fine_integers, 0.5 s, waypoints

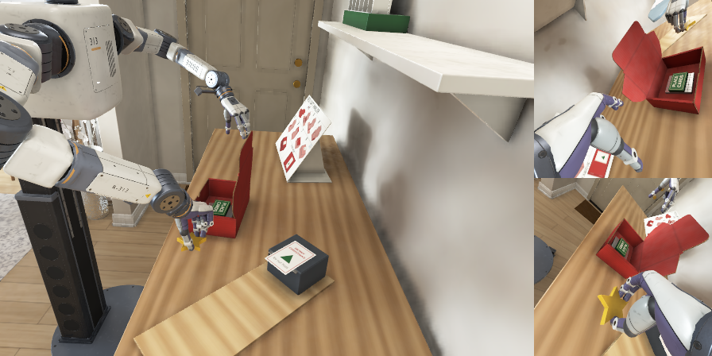R 413 -249 928, 17 -4 -98, 23 97 -1, 36, tips 16 19 124, 24 69 126, 6 69 125, -10 43 56, -22 42 51. L 468 277 1026, 15 -10 -98, -65 74 -17, 96, tips 15 12 122, 23 -106 124, 6 -107 126, -10 -40 66, -21 -39 60. Camera 574 -954 1485, 2 89 -46, 100 1 6
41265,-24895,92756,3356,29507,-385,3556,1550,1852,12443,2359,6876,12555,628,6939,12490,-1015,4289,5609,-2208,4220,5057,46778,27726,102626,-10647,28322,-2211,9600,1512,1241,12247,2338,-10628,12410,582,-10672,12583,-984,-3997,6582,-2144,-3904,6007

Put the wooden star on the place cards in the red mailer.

41506,-12870,92870,3354,29480,-238,2065,1650,3152,12243,2333,6227,12398,556,6145,12211,-1063,4241,5583,-2171,4222,5045,46804,27730,102591,-10652,28327,-2216,9558,1497,1236,12246,2339,-10627,12370,578,-10668,12588,-986,-4000,6563,-2106,-3915,5931
